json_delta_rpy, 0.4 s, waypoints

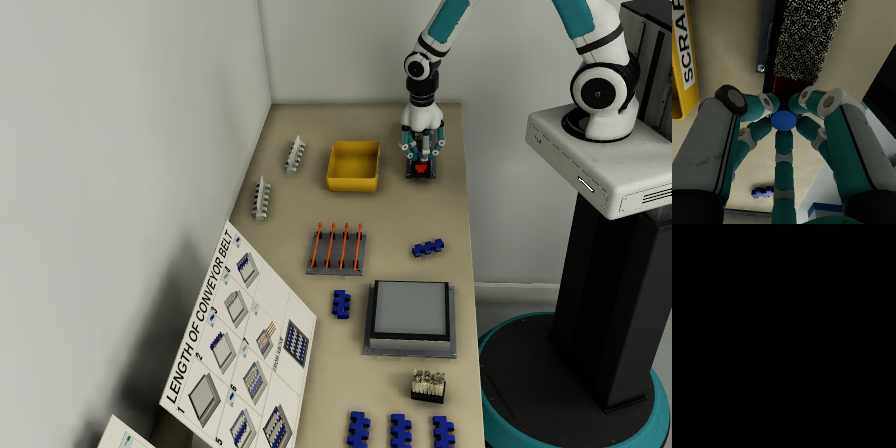R 335 -301 87, 0 0 -100, -41 91 0, 24, tips 0 -21 147, 20 -6 147, 12 16 147, -12 16 147, -19 -6 147. Base. Camera 942 1064 1056, -20 -75 -62, -95 31 -6

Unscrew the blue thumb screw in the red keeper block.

{"arm": {"position": {"x": 0.1, "y": 0.6, "z": 1.8}, "rotation": {"roll": 0.0, "pitch": 0.0, "yaw": -45.9}, "grip": 0.23, "thumb": {"thumb_x": 0.0, "thumb_y": -6.0, "thumb_z": -1.0}, "index": {"index_x": 6.0, "index_y": -2.0, "index_z": -1.0}, "middle": {"middle_x": 4.0, "middle_y": 5.0, "middle_z": -1.0}, "ring": {"ring_x": -3.4, "ring_y": 4.4, "ring_z": 0.2}, "little": {"little_x": -5.4, "little_y": -1.7, "little_z": 0.1}}, "base": {"forward": 0.0, "left": 0.1, "turn_left": 0.0}}
